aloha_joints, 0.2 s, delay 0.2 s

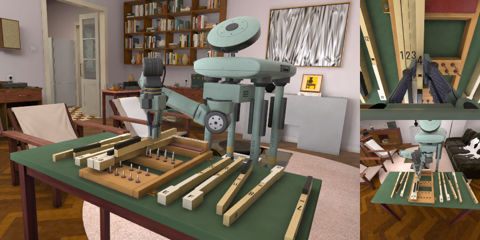R joints 68 109 -64 114 -60 106 -136, 601 -40 997, -4 0 -100, -17 99 1, 14. Torso joints 590. Base. Camera 1246 670 1229, -73 -66 -18, -67 74 4
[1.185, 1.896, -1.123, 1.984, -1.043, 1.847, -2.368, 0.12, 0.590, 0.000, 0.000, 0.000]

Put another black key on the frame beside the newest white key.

[1.189, 1.876, -1.142, 2.007, -1.066, 1.832, -2.364, 0.00, 0.590, 0.000, 0.000, 0.000]
